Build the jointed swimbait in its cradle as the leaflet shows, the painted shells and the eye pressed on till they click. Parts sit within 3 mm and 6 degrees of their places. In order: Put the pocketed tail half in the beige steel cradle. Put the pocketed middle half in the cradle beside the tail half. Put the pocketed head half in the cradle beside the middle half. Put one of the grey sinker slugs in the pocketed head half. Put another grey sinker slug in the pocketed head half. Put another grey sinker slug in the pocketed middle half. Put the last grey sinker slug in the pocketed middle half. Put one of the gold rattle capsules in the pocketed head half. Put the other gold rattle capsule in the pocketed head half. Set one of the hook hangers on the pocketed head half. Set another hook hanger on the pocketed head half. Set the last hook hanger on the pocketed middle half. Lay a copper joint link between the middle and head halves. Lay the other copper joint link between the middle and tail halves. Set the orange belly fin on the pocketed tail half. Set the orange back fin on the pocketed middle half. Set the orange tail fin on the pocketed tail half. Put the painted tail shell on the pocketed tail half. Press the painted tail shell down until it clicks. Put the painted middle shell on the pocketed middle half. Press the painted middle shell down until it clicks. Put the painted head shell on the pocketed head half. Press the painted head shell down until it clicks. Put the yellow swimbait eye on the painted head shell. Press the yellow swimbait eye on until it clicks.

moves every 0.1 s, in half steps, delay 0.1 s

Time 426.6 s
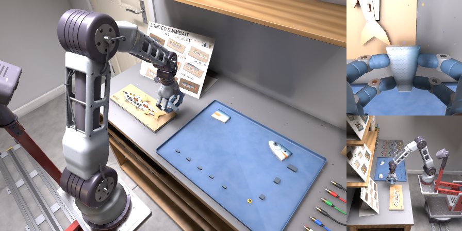C546 R478683443500600500571500571034t518475631i518525630m482520630r482480630e443559379

R403512533
R424522527
R454532515
R481534506
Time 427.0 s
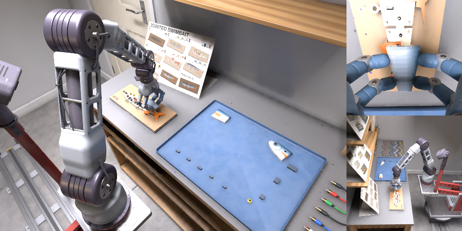C546 R457685450500600500571500571034t518475631i518525630m482520630r482480630e435559383

R496524501
hold
R500500500
hold
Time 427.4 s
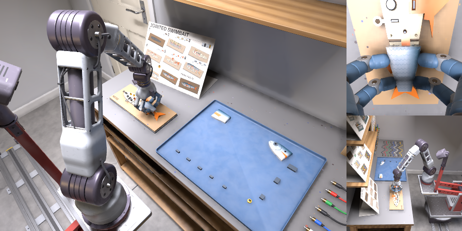C546 R454690451499600500571500571034t518475631i518525630m482520630r482480630e435561386

hold
R500500500501500501500
R500502503
R501506501501502501500
R500508500
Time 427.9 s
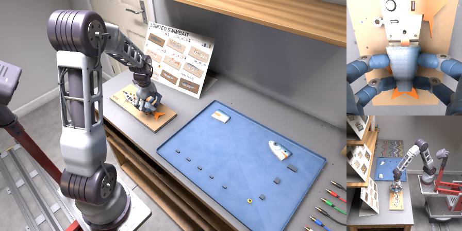C546 R454690451499600501571500571034t518475631i518525630m482520630r482480630e435561386

R499508499
R500506500
R500506500t500508496i500488494m500488495r500512495
R500506500
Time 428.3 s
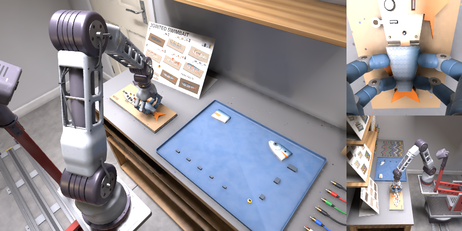C546 R454692451498600501571500570034t518475631i518525630m482520630r482480630e436561387

R500506500
R500506500
hold
hold
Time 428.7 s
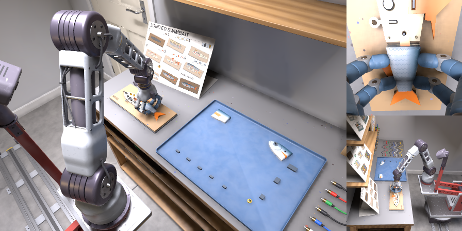C546 R454693451498600501571500570034t518475631i518525630m482520631r482480631e436562388

hold
R500502500t500504498i500494497m500494497r500506497
Rt500500501i500499500m500499500r500501500
Rt500499500i500501500m500501500r500499500
R500500500
R500498500t500499500i500502500m500501500r500499500
R500494500t500498500m500502500r500499500
R500490500t500495500i500505500m500505500r500495500
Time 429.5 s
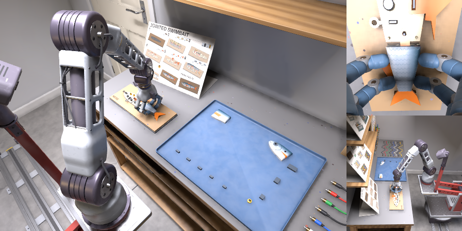C546 R454693451498600501571500570037t518473631i518526630m482521631r482479631e436562388

R500486500t500497500m500508500r500492500
R497486500500500497500t500499500i500502501m500506500
R493488495499500496500t500501500
R485492490i500498501
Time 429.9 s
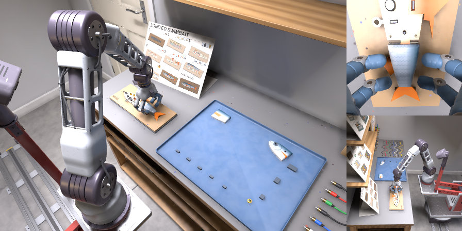C546 R454691451499600501571500570044t518470631i518530630m482527631r482473631e435561386

R479496484t500501500i500498500
R479502484
R482506487
R490508493
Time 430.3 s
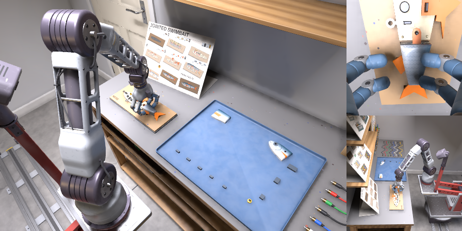C546 R450690448500600501571499570041t518471631i518529631m482528631r482471631e433559384

R496512496
R500516500
R499518499
R499520499
